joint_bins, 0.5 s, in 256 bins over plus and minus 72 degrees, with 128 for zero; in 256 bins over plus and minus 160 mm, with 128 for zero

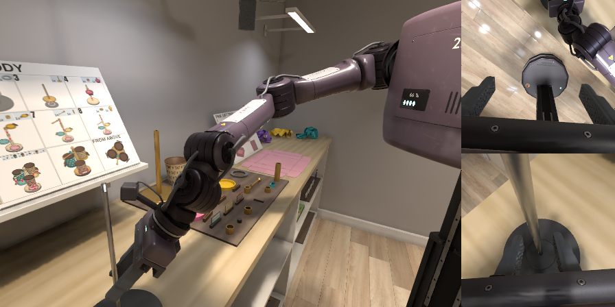R joints 73 3 -98 54 -35 -31 -66, 699 55 106, 65 14 -74, 22 -98 0, 38. L joints 155 7 -138 80 -77 68 141, 499 119 520, 0 0 -100, 0 -100 0, 110. Torso joints 839. Base. Camera 557 398 443, -12 -95 -29, -99 12 4

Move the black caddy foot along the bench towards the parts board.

128 126 128 124 128 130 127 0 128 128 128 128 128 128 128 255 128 128 128 128
